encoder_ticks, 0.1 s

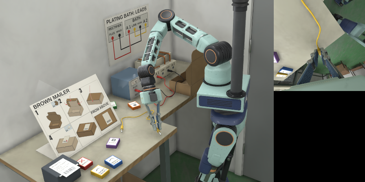R joints 32 69 67 129 -64 40 -52, 284 245 50, -27 34 -90, -77 -63 -1, 12. Torso joints 438. Base. Camera -263 1684 993, 37 -82 -43, -93 -37 -8
2408,2829,2807,3518,1325,2507,1451,12,438,0,0,2048

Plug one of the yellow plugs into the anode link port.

2448,2771,2806,3558,1321,2457,1541,0,438,0,0,2048
